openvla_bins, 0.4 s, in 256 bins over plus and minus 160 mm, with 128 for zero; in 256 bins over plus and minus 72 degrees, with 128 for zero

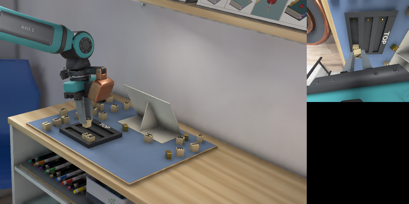R -205 49 1558, 10 97 21, 55 -23 80, 21. Camera 1490, 7 -93 -36

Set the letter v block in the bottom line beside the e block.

121 134 131 128 139 129 0
